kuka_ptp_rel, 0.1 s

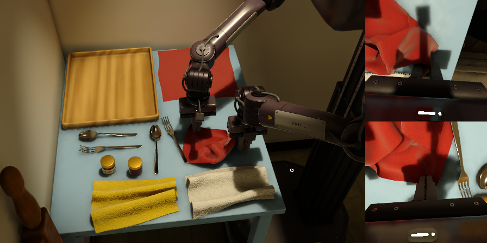R joints 13 7 -41 66 -36 -67 -17, 399 -38 30, 1 0 -100, 100 0 1, 2. L joints 3 23 -55 88 -41 -65 4, 265 59 35, 0 0 -100, -100 0 0, 12. Torso joints 944. Base. Camera 548 810 1039, -8 -65 -75, -99 12 0

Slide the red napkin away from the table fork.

R: PTP_REL {A1 -1.33, A2 1.17, A3 0.76, A4 2.20, A5 -0.94, A6 -0.42, A7 0.43}
R: GRIP(2.8)
L: PTP_REL {A1 0.10, A2 -0.40, A3 -0.41, A4 -0.20, A5 0.35, A6 -0.23, A7 0.03}
L: GRIP(8.6)
